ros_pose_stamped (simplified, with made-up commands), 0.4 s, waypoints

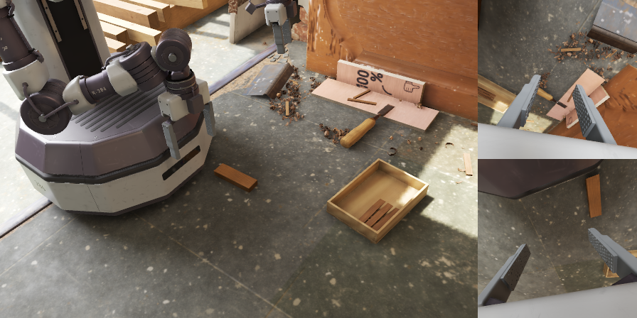R 352 -11 234, 8 -7 -99, 5 100 -7, 104. L 303 435 260, 10 3 -99, -30 95 0, 56. Camera 980 -510 862, -52 54 -66, 77 63 -10
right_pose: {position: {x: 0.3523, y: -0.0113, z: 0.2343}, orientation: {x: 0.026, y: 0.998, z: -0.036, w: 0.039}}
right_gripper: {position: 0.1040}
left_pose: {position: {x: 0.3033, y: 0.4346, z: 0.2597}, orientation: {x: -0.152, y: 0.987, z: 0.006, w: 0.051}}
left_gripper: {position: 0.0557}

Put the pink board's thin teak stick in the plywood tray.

right_pose: {position: {x: 0.4295, y: -0.1058, z: 0.2554}, orientation: {x: 0.071, y: 0.987, z: -0.092, w: 0.111}}
left_pose: {position: {x: 0.3732, y: 0.5334, z: 0.2570}, orientation: {x: -0.355, y: 0.926, z: 0.048, w: 0.122}}
left_gripper: {position: 0.0257}
